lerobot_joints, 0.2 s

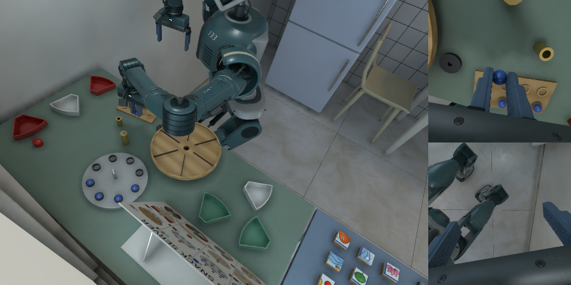R joints 136 24 -100 124 131 -76 28, 262 -38 241, 0 2 -100, 90 -44 -1, 110. L joints 108 53 -112 118 -84 78 -57, 398 209 89, 0 -1 -100, 87 -50 1, 19. Torso joints 324. Base. Camera 266 925 870, -16 -58 -79, -99 8 14
{"right_j1.pos": 135.9, "right_j2.pos": 23.9, "right_j3.pos": -99.9, "right_j4.pos": 124.4, "right_j5.pos": 130.9, "right_j6.pos": -75.6, "right_j7.pos": 28.1, "right_grip.pos": 100, "left_j1.pos": 108.2, "left_j2.pos": 52.8, "left_j3.pos": -112.0, "left_j4.pos": 118.3, "left_j5.pos": -83.6, "left_j6.pos": 77.6, "left_j7.pos": -57.2, "left_grip.pos": 17, "t1.pos": 324.2, "forward.pos": 0.0, "left.pos": 0.0, "turn_left.pos": 0.0}

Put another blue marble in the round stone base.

{"right_j1.pos": 136.0, "right_j2.pos": 23.9, "right_j3.pos": -99.9, "right_j4.pos": 124.3, "right_j5.pos": 130.9, "right_j6.pos": -75.6, "right_j7.pos": 28.1, "right_grip.pos": 100, "left_j1.pos": 109.5, "left_j2.pos": 65.6, "left_j3.pos": -113.2, "left_j4.pos": 122.5, "left_j5.pos": -85.7, "left_j6.pos": 80.9, "left_j7.pos": -64.9, "left_grip.pos": 13, "t1.pos": 324.3, "forward.pos": 0.1, "left.pos": -0.1, "turn_left.pos": 0.0}
